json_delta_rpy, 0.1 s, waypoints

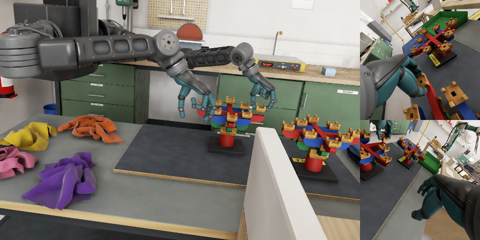R 599 -239 250, -1 0 -100, 98 21 -1, 54, tips 15 12 125, 24 81 126, 7 82 126, -10 40 66. L 788 123 201, 0 0 -100, -99 -16 0, 32, tips 15 -22 124, 24 -68 125, 6 -68 125, -10 -43 56. Base. Camera 783 -1106 549, -24 91 -34, 96 28 7

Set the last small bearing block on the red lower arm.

{"right": {"thumb": {"thumb_x": -0.1, "thumb_y": -0.8, "thumb_z": 0.0}, "index": {"index_x": 0.0, "index_y": 0.1, "index_z": 0.0}, "middle": {"middle_x": -0.1, "middle_y": 0.8, "middle_z": 0.0}, "ring": {"ring_x": 0.0, "ring_y": 0.0, "ring_z": 0.1}}, "left": {"position": {"x": 1.1, "y": 0.5, "z": -3.9}, "rotation": {"roll": 0.4, "pitch": -0.1, "yaw": 0.5}, "grip": 0.18, "thumb": {"thumb_x": 1.2, "thumb_y": -11.7, "thumb_z": -1.8}, "index": {"index_x": -1.4, "index_y": 5.2, "index_z": -1.0}, "middle": {"middle_x": -0.5, "middle_y": 5.5, "middle_z": -1.2}, "ring": {"ring_x": 0.0, "ring_y": 0.0, "ring_z": -0.1}}}
